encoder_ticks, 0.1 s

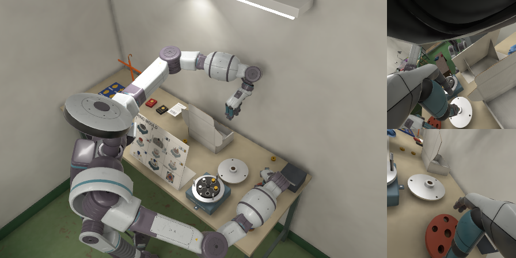R joints 75 16 -61 68 81 -67 -47, 779 79 870, 0 0 -100, 9 100 0, 119, tips 21 -24 146, 30 140 147, 6 141 148. L joints 119 57 -102 83 131 -103 -110, 641 372 1148, 0 0 -100, 77 64 0, 15, tips 21 -33 154, 23 -83 155, 9 -54 93. Torso joints 516. Base. Camera 388 -939 2440, 2 69 -72, 100 -7 -4
2898,2233,1354,2822,2964,1290,1510,119,21,-24,146,30,140,147,6,141,148,3404,2692,888,2997,3537,877,793,15,21,-33,154,23,-83,155,9,-54,93,516,0,0,2048

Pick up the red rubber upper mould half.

2896,2234,1354,2822,2963,1292,1509,119,21,-25,146,30,140,147,6,141,149,3404,2691,888,2996,3538,877,793,15,21,-33,154,22,-83,155,9,-54,92,516,0,0,2048
